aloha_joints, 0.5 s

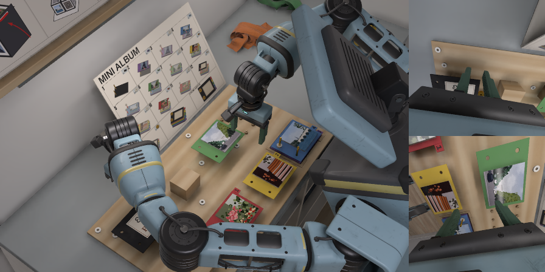R joints 145 13 -107 98 -70 77 -12, 470 -11 104, -1 -1 -100, 100 1 -1, 80. L joints 128 40 -91 72 92 -94 26, 626 311 92, 0 2 -100, -10 -99 -2, 27. Torso joints 324. Base. Camera 15 846 1224, 37 -53 -76, -82 -58 0
[2.226, 0.703, -1.584, 1.260, 1.605, -1.644, 0.457, 0.25, 2.525, 0.229, -1.861, 1.709, -1.213, 1.349, -0.202, 0.72, 0.324, 0.000, 0.000, 0.000]

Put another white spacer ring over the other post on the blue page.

[2.167, 0.756, -1.594, 0.977, 1.566, -1.591, 0.214, 0.25, 2.434, -0.022, -1.857, 1.247, -1.195, 1.405, -0.381, 1.00, 0.326, 0.000, 0.000, 0.000]
